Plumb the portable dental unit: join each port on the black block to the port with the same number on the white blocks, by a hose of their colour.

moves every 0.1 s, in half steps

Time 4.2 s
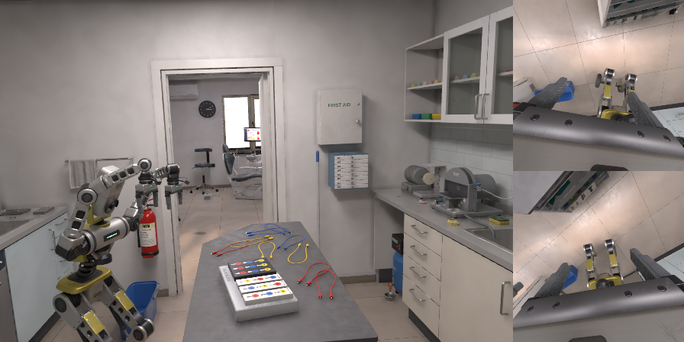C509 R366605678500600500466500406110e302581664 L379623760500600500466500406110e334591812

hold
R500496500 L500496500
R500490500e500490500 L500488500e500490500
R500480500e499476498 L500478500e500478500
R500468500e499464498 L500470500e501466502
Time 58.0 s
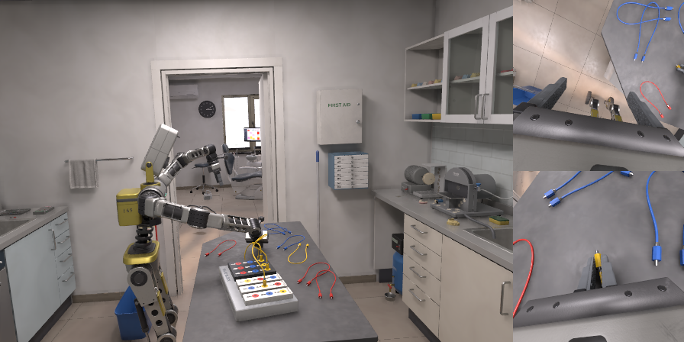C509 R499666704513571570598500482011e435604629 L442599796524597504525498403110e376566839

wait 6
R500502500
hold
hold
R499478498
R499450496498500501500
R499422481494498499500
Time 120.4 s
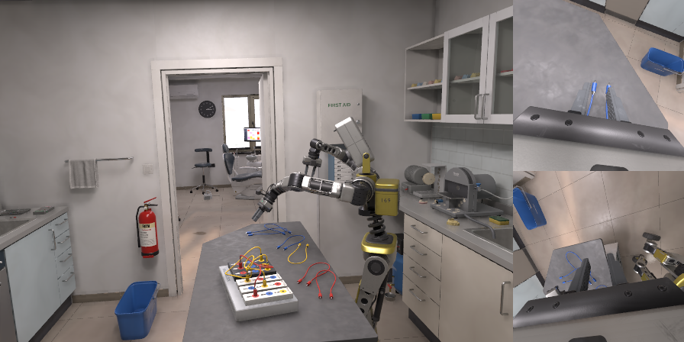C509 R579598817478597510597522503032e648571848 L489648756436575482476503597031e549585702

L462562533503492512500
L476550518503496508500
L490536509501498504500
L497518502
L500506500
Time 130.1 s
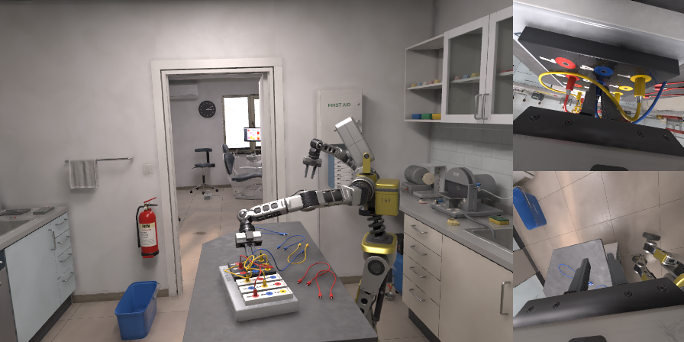C509 R580598818478597510597522503032e648572848 L490648607513569429598501519011e553594643

L494514499507504503500
R497502499 L493520500511504502500
L493512500507504500500
L494502499502504499500
L494500499
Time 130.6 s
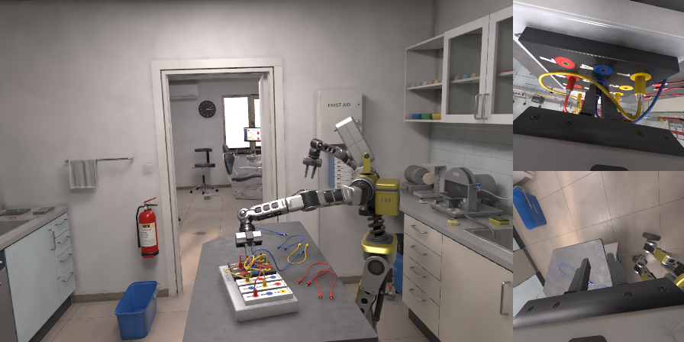C509 R579598817478597510597522503032e648572848 L490648607512571431598500517011e554593642

L494500499499502503500
hold
hold
L494500499499500503512
hold
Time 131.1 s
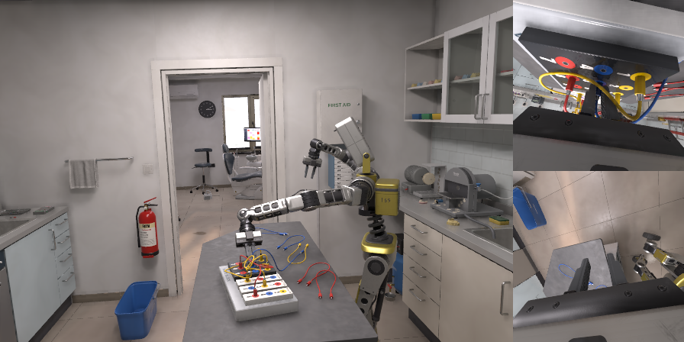C509 R579598817478597510597522503032e648572848 L490648607512571431598501517023e554593641

hold
hold
L501496502
L497480514
L495460528
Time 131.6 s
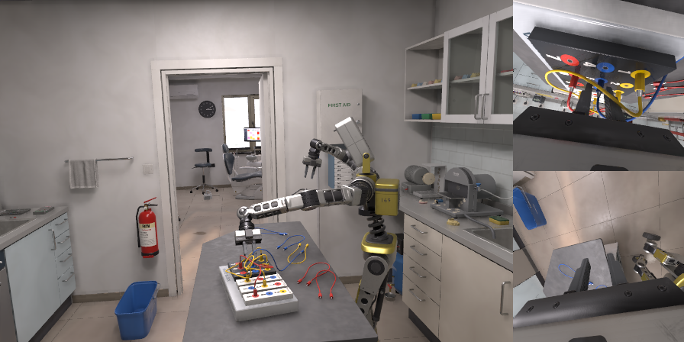C509 R579598817478597510597522503032e648572848 L489645608511571431599501517023e554592642

L495432547502502499500
L503412558507502496500
L528420566519506489500e514452486
L552442571532510483500
L567462568540512480500
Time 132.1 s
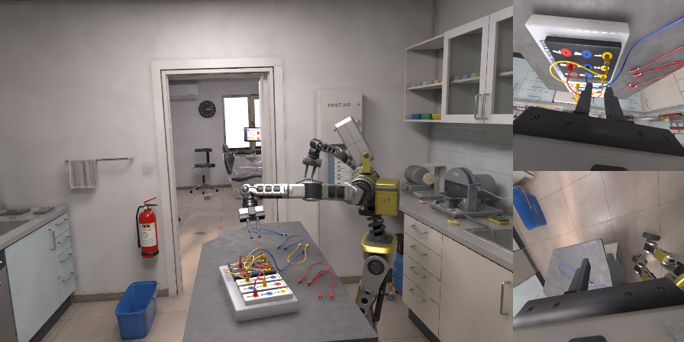C509 R579598817478597510597522503032e648571848 L497626626514581444599490510023e557582638

L571478570546512479500
L571488570550514481500
L570492568554514483500e539498457
L571496566555514485500e541500458
L569500567557514488500
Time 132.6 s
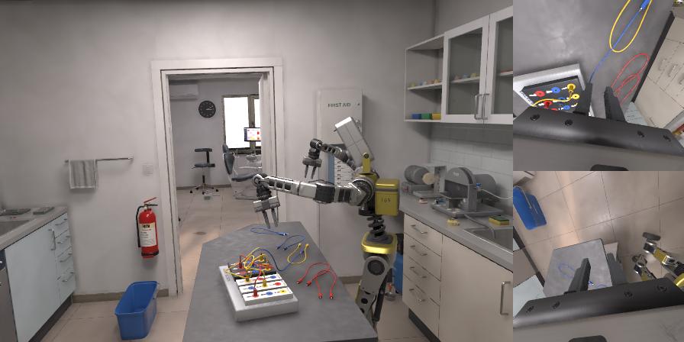C509 R579598817478597510597522503032e648572848 L516622645522596484596475487023e568581626

L567508568558516490500
L567514568558516493500
L567526568555514496500
L567538568552512499500
L565558565546512500500
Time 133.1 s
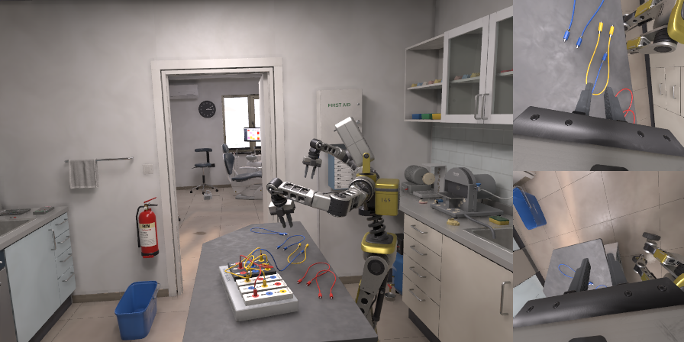C509 R579598817478597510597522503032e648571848 L533628661527593525592483464023e580592614

L560574561540512502500
L553590554533510502500
L546598546527506504500
L537592538519504504500e532524490
L528580527514502503500e517514493
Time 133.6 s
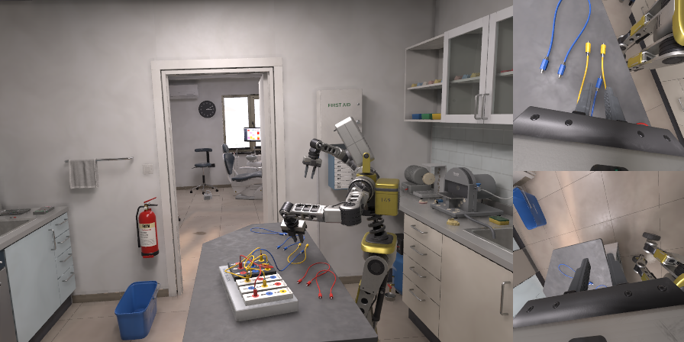C509 R579598817478597510597522503032e648571848 L547653676527583548588499453023e592601609

L517560518509502503500e508502497
L510542508e500498500
L503522501503500501500e497494499
Le500496500
hold
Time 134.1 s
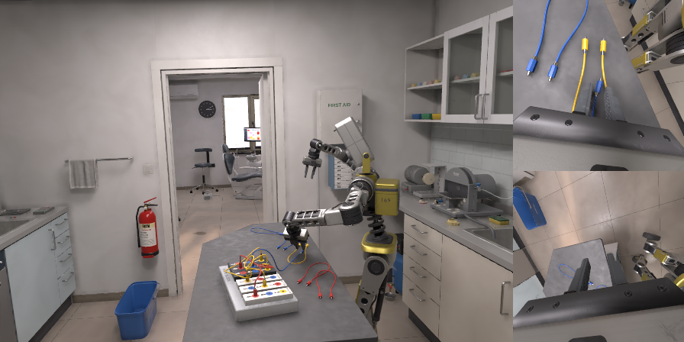C509 R579598817478597510597522503032e648572848 L549661677527582551588501452023e592601609

hold
L502510506499506498500
L502520511499510498500
L501522509497508499500
L502522503497506499500
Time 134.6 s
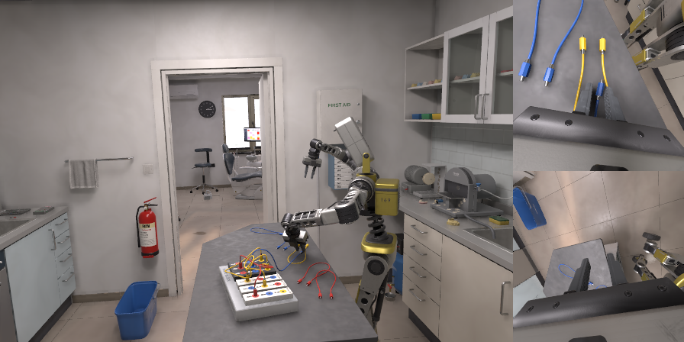C509 R579598817478597510597522503032e648571848 L549665679530582548585500447023e588599610

L501518502
L500510500
L500504500
hold
L500502500500500500477
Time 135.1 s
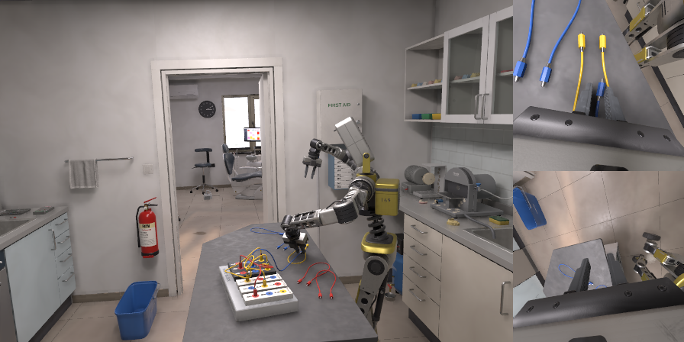C509 R579598817478597510597522503032e648571848 L549666679531582548585500447023e587599611

hold
hold
hold
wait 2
L502480499
L499452496
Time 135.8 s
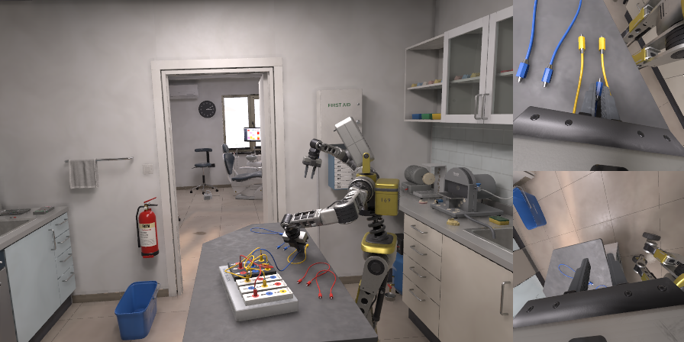C509 R579599817478597510597522503032e648571848 L549663679531582548585500447011e588599610

L493422486498500504500
L488404472494502509500
L482402452488502515500
L476406436483504518500
L472414427483504521500
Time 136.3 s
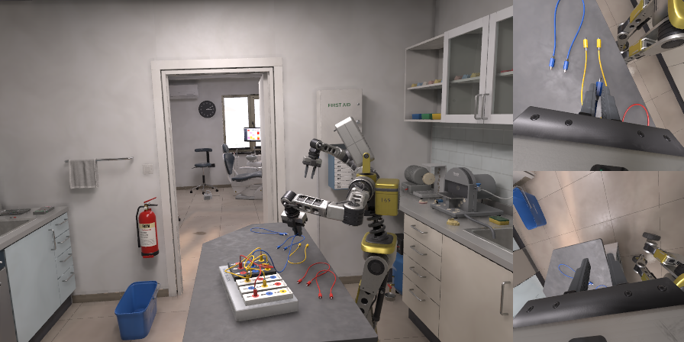C509 R579598817478597510597522503032e648571848 L545638667520590539583506445011e594601608

L468422420480504523500
L465436415475506527500
L461450410471506532500
L461464406467506534500
L461476403464506536500e515514497
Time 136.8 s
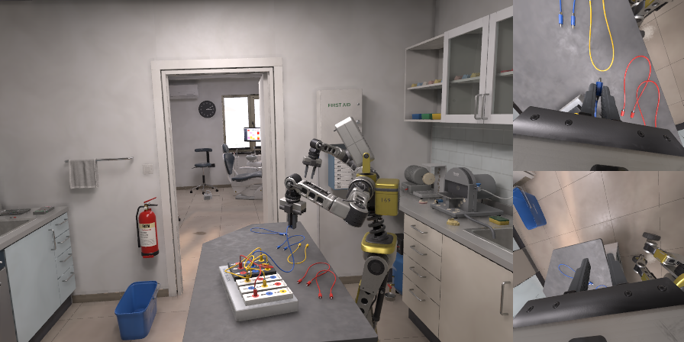C509 R579598817478597510597522503032e648571848 L535623642494599514578514438011e596601607

L460486404461504536500e517518496
L459494407460504537500
L459498407457506536500
L461500406457506536500
L460506404456504535500e544520494
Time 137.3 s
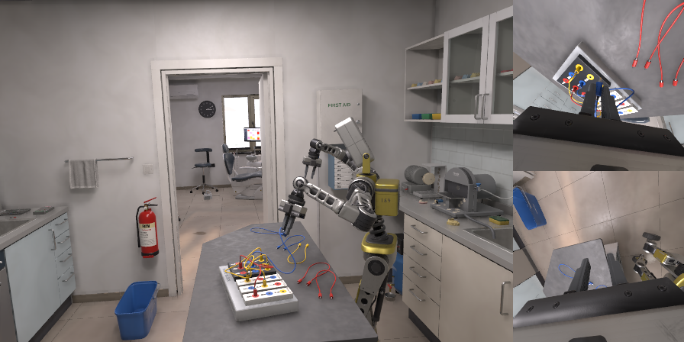C509 R579598817478597510597522503032e648572848 L524622616461590478570514430011e604605606

L458510403456504532500e539522498
L460514401461504528500e544518497
L462522400464504525500e538516499
L465534401466504521500
L466546407471504517500
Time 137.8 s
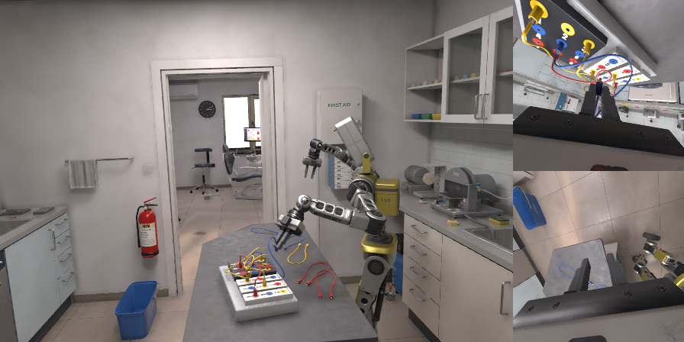C509 R579598817478597510597522503032e648571848 L514628589442566453566504425011e614610605

L474556426478504515500
L483558449485502510500e511512502
L490552471491502504500e504512502
L495540489
L501522497498500501500
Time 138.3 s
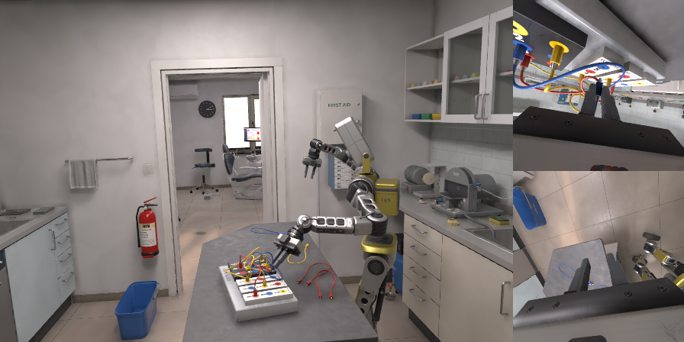C509 R579598817478597510597522503032e648572848 L510641579437557447564500423011e617611605

L500508500
hold
hold
L498508501
L498516501
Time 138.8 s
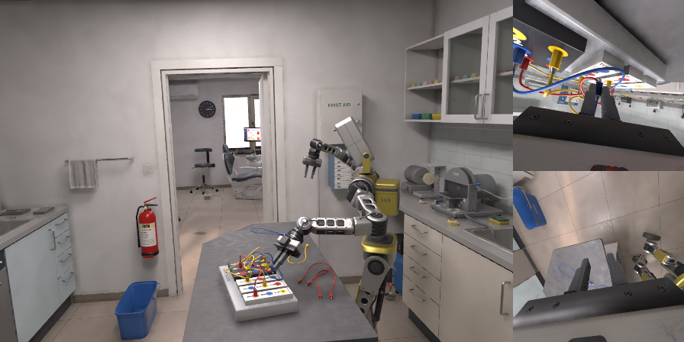C509 R579598817478597510597522503032e648571848 L510643579437557447565500424011e617611605

L499518498
L500516500
L500512500502500499500
L500512500
L500514500501500497500
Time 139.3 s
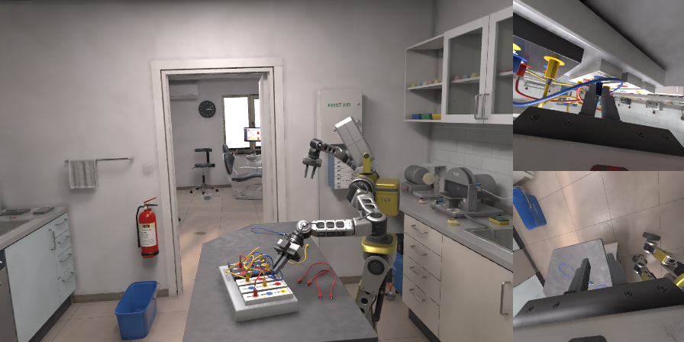C509 R579598817478597510597522503032e648571848 L510646579437557447565500424011e616611605

L499516503502500496500
hold
hold
L501524502505502497500e501508502
L502534503
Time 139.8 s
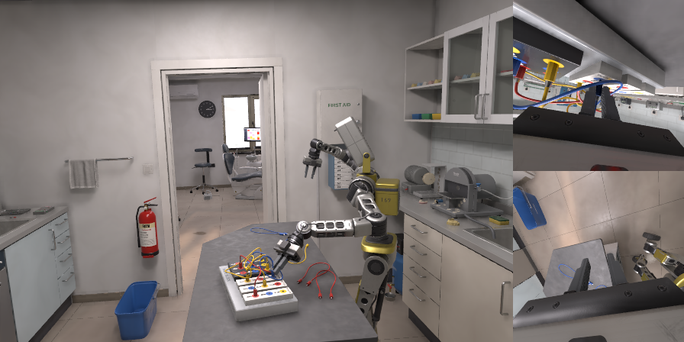C509 R580598818477597510597522503032e648571848 L510647579437557447565500424011e616612605

L502540503506500494500
L502546503
L504550502506500494500
L505546504505502497500
L504548502513502487500
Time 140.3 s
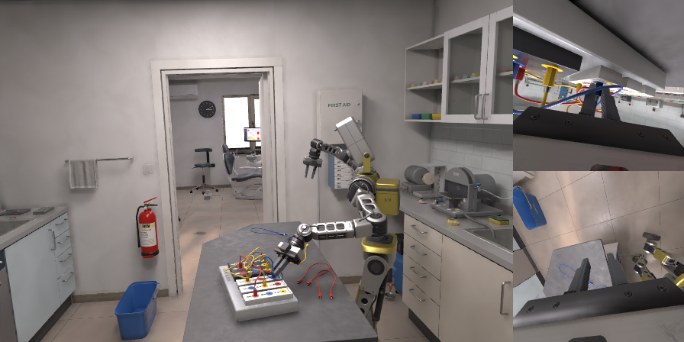C509 R580599818477597510597523503032e648571848 L510648579436554446565501424011e616612605

L503546501520500477500
L504546502515500483500
L504546502504500492500
hold
L502546503507502493500
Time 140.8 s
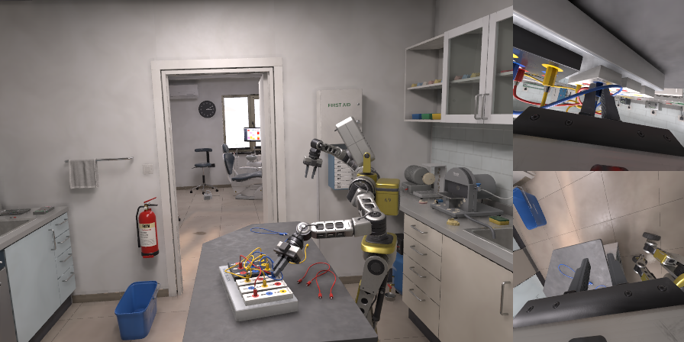C509 R580599818477597510597523503032e648571848 L510648579438557447565500424011e615611605

hold
hold
L502532503507502493500
L501518502504502495500e506506501
L501506502502502499500
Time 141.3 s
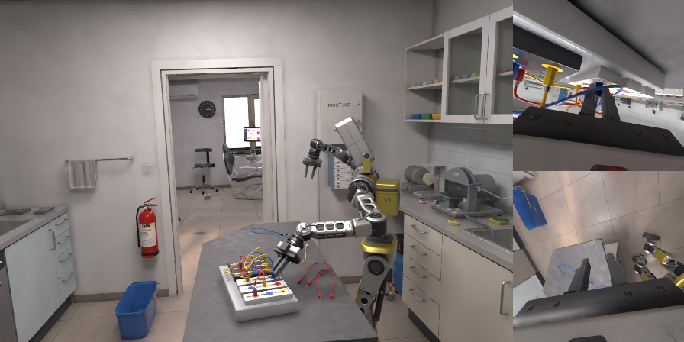C509 R579599818478597510597522503032e648572848 L510648579437557447565500424011e616612605

L501496502500500500500
L501492502
hold
hold
L499492503498500501512
hold
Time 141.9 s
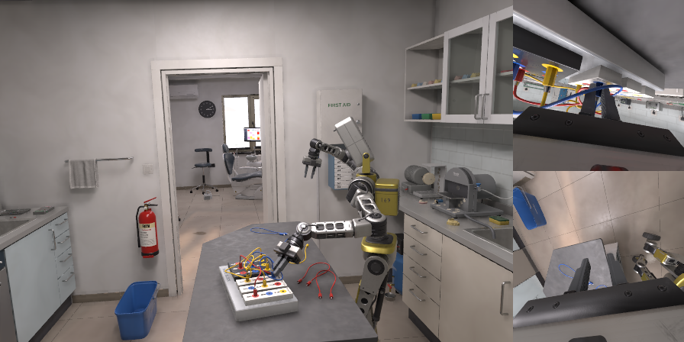C509 R579598817478597510597522503032e648571848 L510648579438557447565500424011e616612605

hold
R500502500 L503504498500500500500
L504502499
L514486510
L526466524
